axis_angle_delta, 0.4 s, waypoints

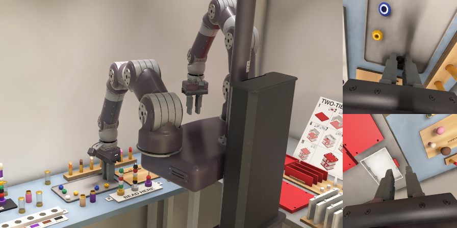R 386 -338 240, -1 0 -100, 41 91 0, 26. L 492 14 19, -1 -1 -100, 100 -4 -1, 17. Base. Camera -883 1168 902, 64 -69 -33, -72 -69 5

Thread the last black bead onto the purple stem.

right position: 0.0 0.0 0.0
left position: 0.0 0.0 5.0; rotation: 0.02 0.01 1.00 3.6; gripper: 1.0
